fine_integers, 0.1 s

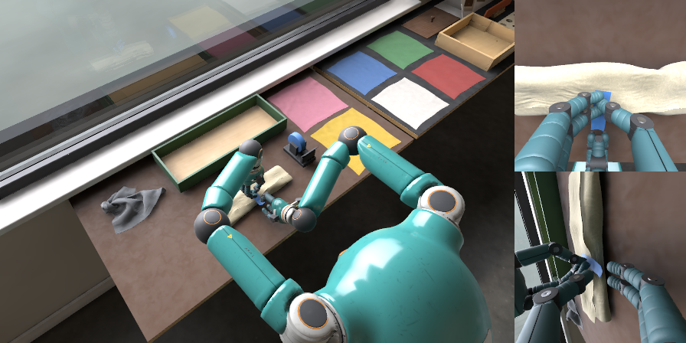R 510 19 49, 78 1 -62, -62 -1 -78, 19, tips 0 -18 145, 12 17 147, -12 17 146. L 579 20 46, 0 -1 -100, 1 -100 1, 0, tips 0 3 144, 12 -3 146, -12 -2 146. Base. Camera -11 424 1119, 49 -35 -80, -60 -80 -2
50976,1923,4879,-16934,16703,-8064,1865,0,-1830,14548,1151,1745,14679,-1152,1744,14634,57890,2003,4647,31308,127,-72,0,0,311,14433,1152,-294,14563,-1151,-212,14564,0,0,0

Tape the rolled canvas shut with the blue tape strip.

51132,2039,5169,-17001,16787,-7956,1622,0,-1630,14548,1152,1545,14679,-1151,1644,14634,57892,2016,4499,31314,128,-95,0,0,-439,14079,1152,312,14305,-1151,367,14310,-11,-1,-1
